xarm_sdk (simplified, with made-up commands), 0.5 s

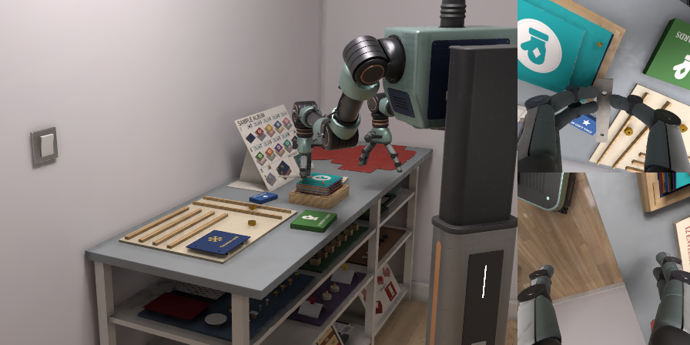R 619 -120 118, -1 -5 -100, 90 44 -3, 126, tips 0 -81 142, 12 80 143, -12 80 143. L 606 185 106, 0 0 -100, -90 44 0, 14, tips 0 17 129, 12 -15 130, -12 -15 131. Base. Camera -1490 1044 741, 92 -30 -26, -31 -95 0
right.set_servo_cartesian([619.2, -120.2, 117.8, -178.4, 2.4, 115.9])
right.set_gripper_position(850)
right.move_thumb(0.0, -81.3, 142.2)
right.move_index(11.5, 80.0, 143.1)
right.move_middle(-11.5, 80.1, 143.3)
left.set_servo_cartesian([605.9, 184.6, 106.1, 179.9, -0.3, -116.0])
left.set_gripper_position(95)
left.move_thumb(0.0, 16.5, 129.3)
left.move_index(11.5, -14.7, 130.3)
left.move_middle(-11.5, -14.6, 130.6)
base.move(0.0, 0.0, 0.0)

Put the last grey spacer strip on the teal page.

right.set_servo_cartesian([619.1, -120.2, 117.8, -178.4, 2.4, 115.9])
right.move_thumb(0.0, -81.0, 142.8)
right.move_index(11.5, 80.3, 143.2)
right.move_middle(-11.5, 80.2, 143.7)
left.set_servo_cartesian([617.9, 114.9, 120.2, 179.9, -0.4, -134.8])
left.set_gripper_position(0)
left.move_thumb(0.0, 12.8, 127.4)
left.move_index(11.5, -12.0, 129.2)
left.move_middle(-11.5, -11.5, 129.3)
base.move(0.1, 0.2, 0.0)
